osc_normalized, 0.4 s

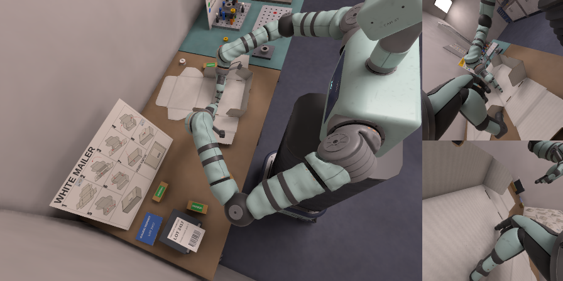R 520 -109 10, 21 3 -98, -13 99 1, 64, tips 11 -14 102, 11 89 104, 5 37 62. L 466 95 136, 12 -14 -98, -6 99 -15, 30, tips 12 -10 91, 13 -68 92, 5 -36 63. Base. Camera 228 515 896, 25 -38 -89, -93 -34 -12

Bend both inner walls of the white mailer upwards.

[-0.073, 0.247, 0.001, 0.007, 0.006, -0.157, -0.22, 0.016, 0.022, 0.010, 0.012, -0.001, 0.001, 0.000, 0.000, 0.000, 0.000, 0.000, 0.000, 0.000, 0.000, 0.000, 0.27, 0.000, 0.000, 0.000, 0.000, 0.000, 0.000, 0.000, 0.000, 0.000, 0.000, 0.000, 0.000]
